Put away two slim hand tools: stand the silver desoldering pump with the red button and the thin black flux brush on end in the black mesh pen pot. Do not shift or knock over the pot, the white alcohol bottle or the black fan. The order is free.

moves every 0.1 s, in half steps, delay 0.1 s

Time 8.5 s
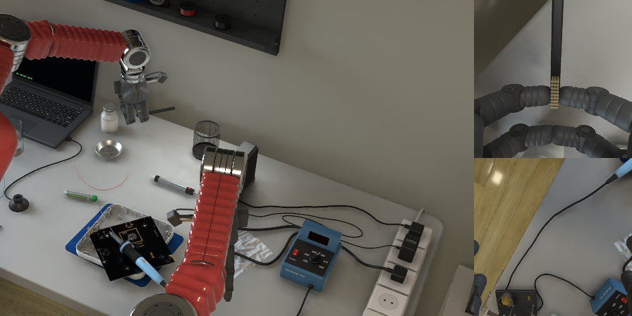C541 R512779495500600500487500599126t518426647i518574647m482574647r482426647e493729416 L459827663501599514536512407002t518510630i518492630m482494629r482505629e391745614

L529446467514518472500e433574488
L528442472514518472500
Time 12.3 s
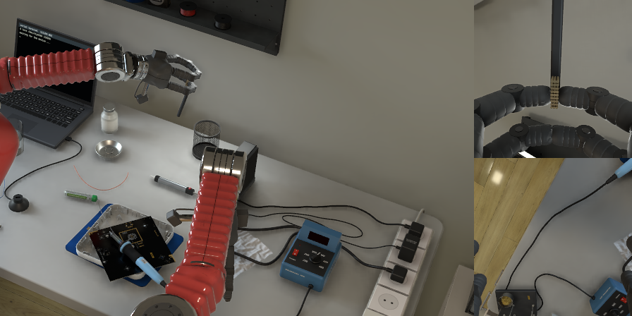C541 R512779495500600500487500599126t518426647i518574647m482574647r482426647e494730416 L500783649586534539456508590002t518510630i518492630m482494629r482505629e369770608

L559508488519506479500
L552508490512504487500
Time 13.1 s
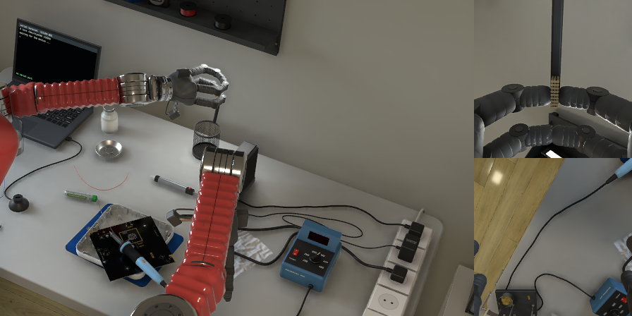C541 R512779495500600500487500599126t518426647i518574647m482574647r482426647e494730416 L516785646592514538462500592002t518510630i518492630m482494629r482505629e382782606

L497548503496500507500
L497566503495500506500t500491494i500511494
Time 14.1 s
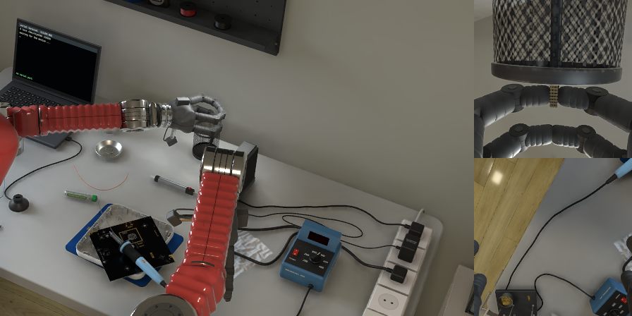C541 R512779495500600500487500599126t518426647i518574647m482574647r482426647e494730416 L516808646591519537462501592002t518509630i518491631m482494630r482506629e384791601

Lt500502500r500501499
Li500499500m500500499r500501499
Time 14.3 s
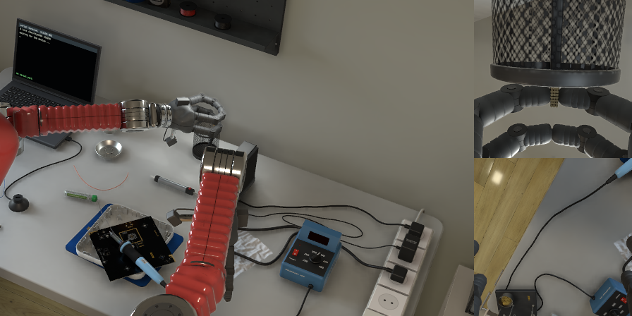C541 R512779495500600500487500599126t518426647i518574647m482574647r482426647e494730416 L516808646591519537462501592004t518511630i518491631m482493630r482506630e384791601

Lt500503500i500497500m500498500r500503500
Lt500506500i500493500m500492500r500508500
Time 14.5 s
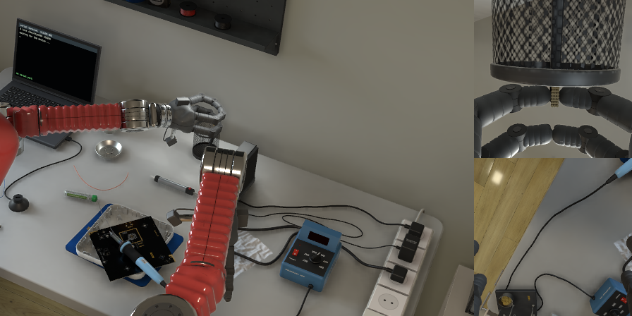C541 R512779495500600500487500599126t518426647i518574647m482574647r482426647e494730416 L516808646591519537462501592006t518512630i518490631m482493630r482507629e384791601

Lm500491501r500508501
Lt500502500r500507501
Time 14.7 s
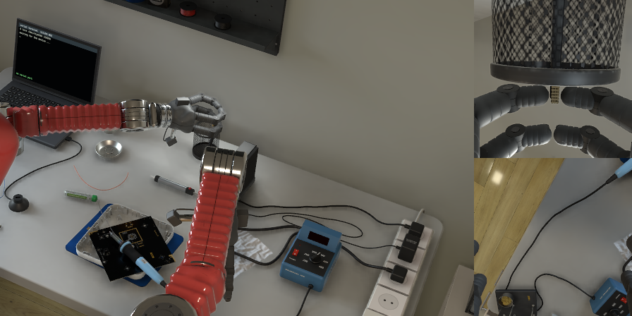C541 R512779495500600500487500599126t518426647i518574647m482574647r482426647e494730416 L516808646591519537462501592011t518515630i518487631m482490630r482510629e384791601

hold
hold
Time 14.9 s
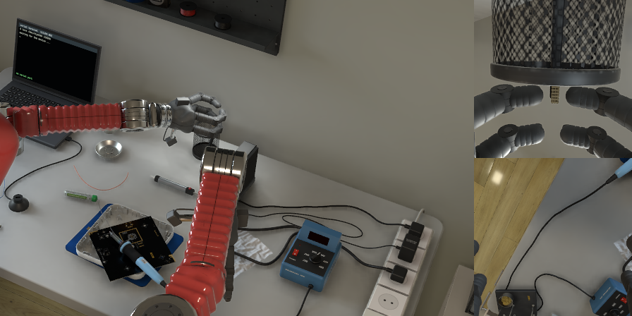C541 R512779495500600500487500599126t518426647i518574647m482574647r482426647e494730416 L516808646591519537462501592017t518517630i518484631m482485630r482515630e384791601

hold
hold
L481482491
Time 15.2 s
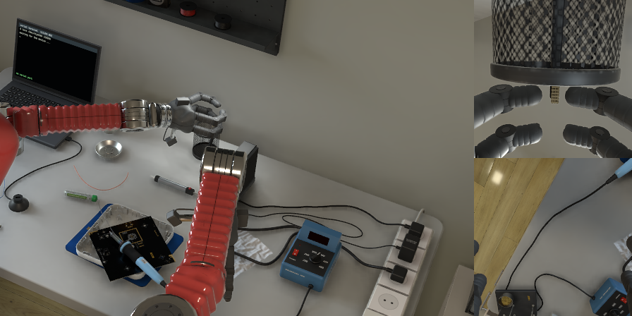C541 R512779495500600500487500599126t518426647i518574647m482574647r482426647e494730416 L516808646591519537462501592017t518517630i518483631m482483631r482517630e384791601

L462470479501500501500
L456470465501502511500e451468510
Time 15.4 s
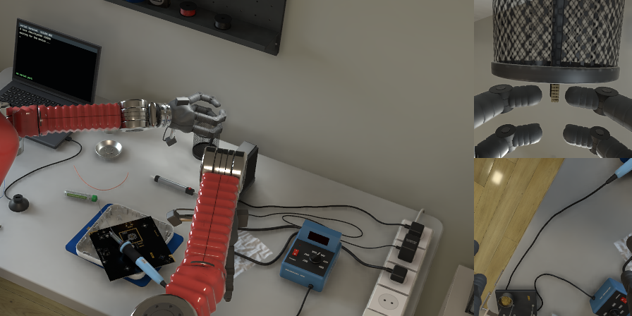C541 R512779496500600500487500599126t518426647i518574647m482574647r482426647e494730416 L515807646591519537462501592017t518517630i518483631m482483631r482517630e382791601

L464480459501506523500t500501500i500499500m500499500r500501500
L475488459504508531500t500504500i500496500m500496500r500504500
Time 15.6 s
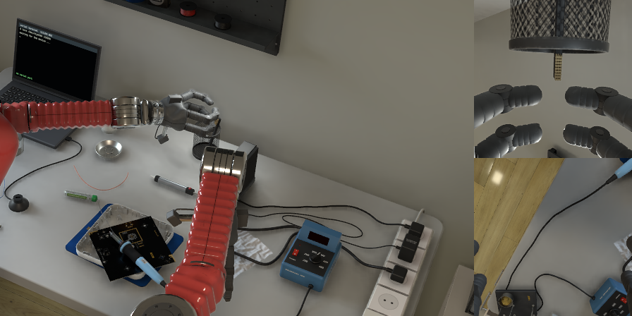C541 R512779495500600500487500599126t518426647i518574647m482574647r482426647e494730416 L510804643590522537462500593017t518517630i518483631m482483631r482517630e377788602

L482496463506510535500
L487502464503512538500
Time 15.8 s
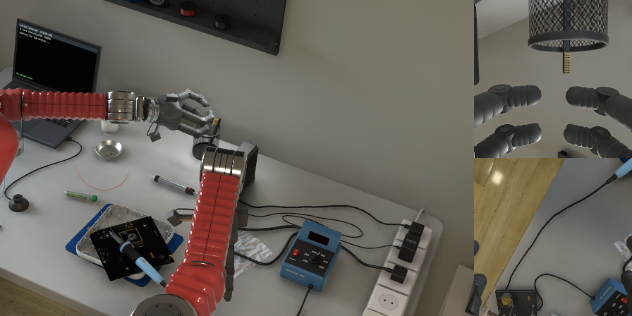C541 R512779495500600500487500599126t518426647i518574647m482574647r482426647e494730416 L507804638588531535465495594020t518518630i518482631m482482631r482518630e374779606

L490504464502512537500
L492504464502512537500
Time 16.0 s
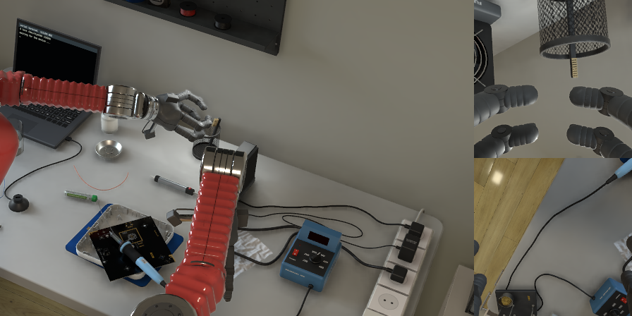C541 R512779495500600500487500599126t518426647i518574647m482574647r482426647e494730416 L506804635585542532470489595024t518520630i518480631m482480631r482520630e374768609

L493506466502514537500
L495508466502516537500
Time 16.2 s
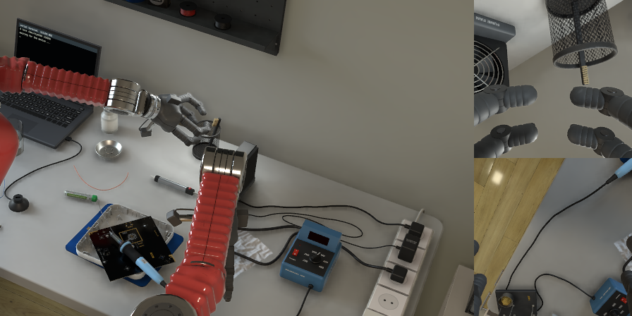C541 R512779495500600500487500599126t518426647i518574647m482574647r482426647e494730416 L505805631580553529476484596025t518520630i518479631m482480631r482521630e376761611

L495508466500516535500
L495508466500516535500
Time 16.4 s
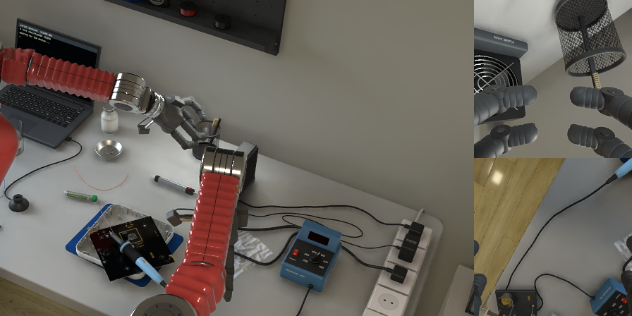C541 R512779495500600500487500599126t518426647i518574647m482574647r482426647e494730416 L504807627574563525484481597025t518520630i518479631m482480631r482521630e380756613

L495510466499518534500
L497510468499518534500
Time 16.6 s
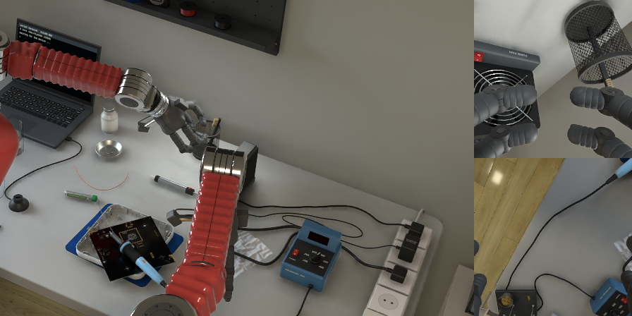C541 R512779495500600500487500599126t518426647i518574647m482574647r482426647e494730416 L503808623566572521492479598025t518520630i518479631m482480631r482521630e383752613

L497512468497520533500
L497512468496520534500
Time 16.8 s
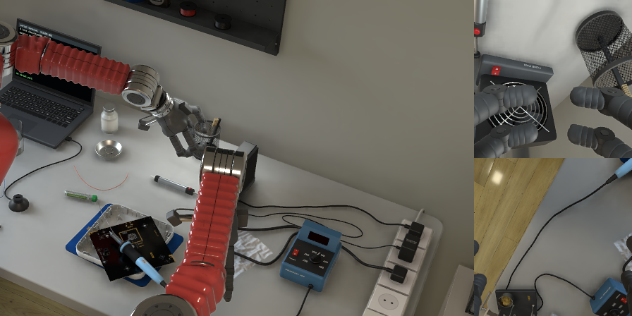C541 R512779495500600500487500599126t518426647i518574647m482574647r482426647e494730416 L503810619558580516501479598025t518520630i518479631m482480631r482521630e388747614

L496514469496520534500
L498512469496520531500
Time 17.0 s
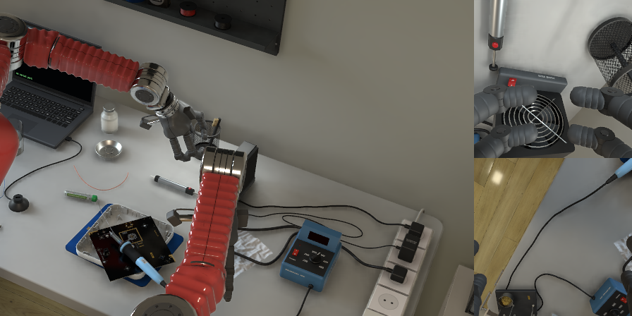C541 R512779495500600500487500599126t518426647i518574647m482574647r482426647e494730416 L502812616549587511511481598025t518520630i518479631m482480631r482521630e394742614

L497514470493522532500
L497516470493522532500
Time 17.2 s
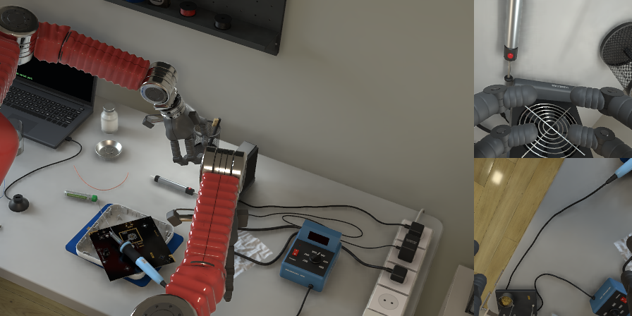C541 R512779495500600500487500599126t518426647i518574647m482574647r482426647e494730416 L502814612539592507520484597025t518520630i518479631m482480631r482521630e400737613

L497518470493520529500
L499520472491518525500
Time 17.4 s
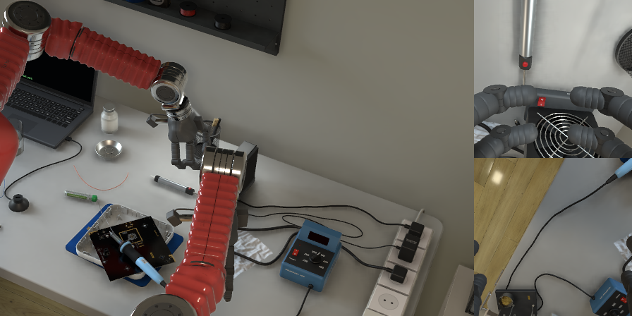C541 R512779495500600500487500599126t518426647i518574647m482574647r482426647e494730416 L502816609528596501530490595025t518520630i518479631m482480631r482521630e407733612

L497522473493516520500
L496530480496510513500
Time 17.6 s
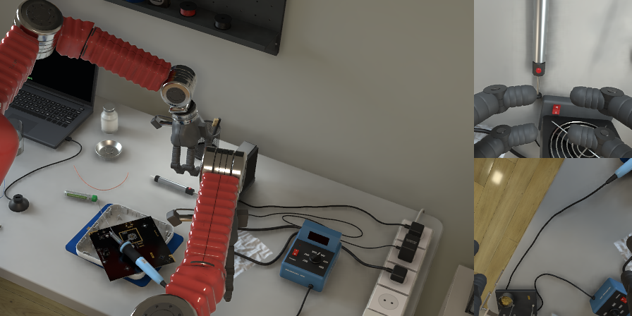C541 R512779495500600500487500599126t518426647i518574647m482574647r482426647e494730416 L501819606519598497537496593025t518520630i518479631m482480631r482521630e413731610

L496534486
L497522494
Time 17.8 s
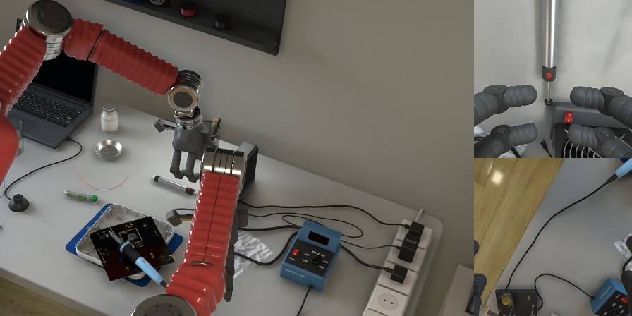C541 R512779495500600500487500599126t518426647i518574647m482574647r482426647e494730416 L501822603513599495541499591025t518520630i518479631m482480631r482521630e417731609

L497506497500500500500
L499498499
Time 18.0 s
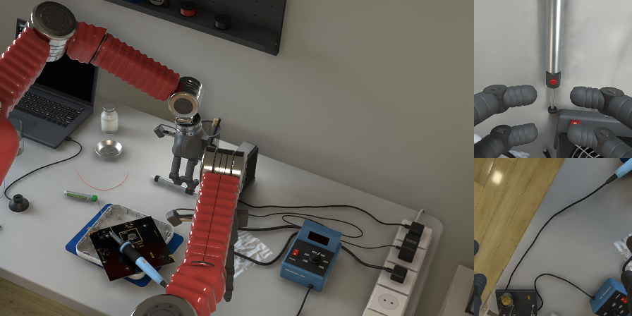C541 R512779496500600500487500599126t518426647i518574647m482574647r482426647e494730416 L501825603513599495541500591025t518520630i518479631m482480631r482521630e419731609

hold
L499500501
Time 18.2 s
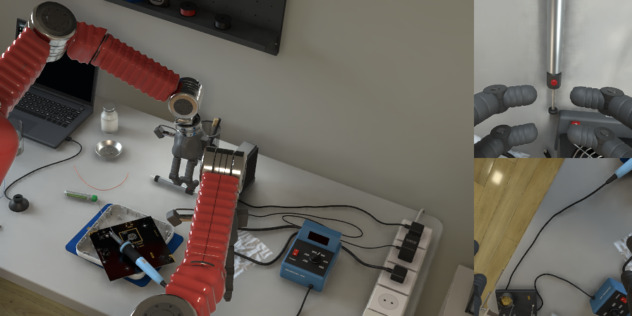C541 R512779495500600500487500599126t518426647i518574647m482574647r482426647e494730416 L501825602512599495541500591025t518521630i518479631m482480631r482521630e419731608

L499510501
L500524500
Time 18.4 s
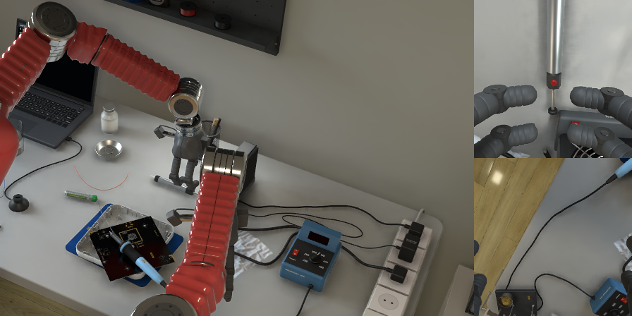C541 R512779495500600500487500599126t518426647i518574647m482574647r482426647e494730416 L501825603512599494541500591025t518521630i518479631m482480631r482521630e419731608

L500534500
L500538500
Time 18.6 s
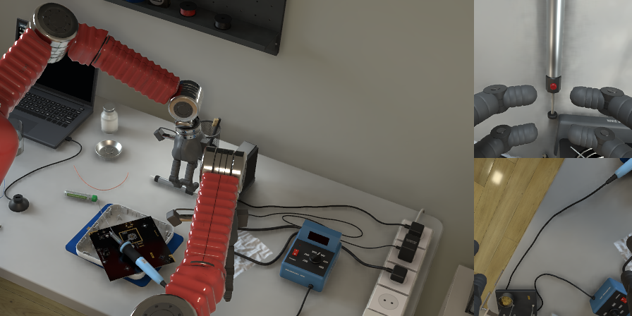C541 R512779495500600500487500599126t518426647i518574647m482574647r482426647e494730416 L501828603512599494541500591025t518521630i518479631m482480631r482521630e420732608

L499534499
L499526499499500499500t500497500i500502500m500502500r500499500
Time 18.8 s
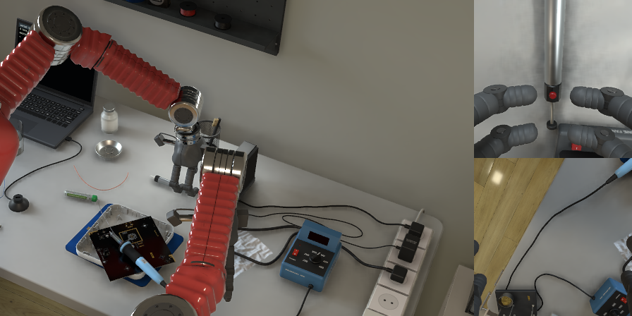C541 R512779495500600500487500599126t518426647i518574647m482574647r482426647e494730416 L501831603512599495541500591025t518521630i518479631m482480631r482521630e422734608

L497518500t500494500i500505500m500505500r500495500
L499512501i500505500m500505500
